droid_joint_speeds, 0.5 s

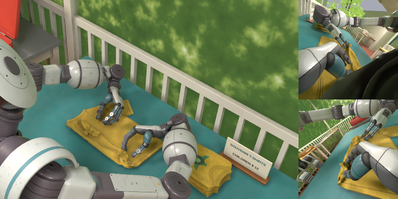R joints 83 28 -70 67 127 -100 -32, 610 -71 40, -88 -1 -48, -1 100 -1, 34, tips 21 31 153, 30 86 155, 6 85 155. L joints 92 28 -81 51 135 -107 -47, 666 157 44, -86 -1 -50, 2 100 -4, 24, tips 21 -36 153, 30 -80 155, 6 -80 155. Torso joints 444. Base. Camera -318 -859 1414, 60 45 -66, 65 -76 6

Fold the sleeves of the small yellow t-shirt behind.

[0.11, 0.08, 0.00, 0.13, -0.13, 0.13, -0.11, 0.66, 0.001, -0.008, 0.000, 0.001, 0.006, 0.000, 0.000, 0.006, 0.000, 0.11, 0.11, 0.00, 0.22, -0.12, 0.21, -0.09, 0.72, 0.000, 0.008, 0.000, 0.000, -0.008, 0.000, 0.000, -0.009, 0.000, -0.001, 0.000, 0.000, 0.000]
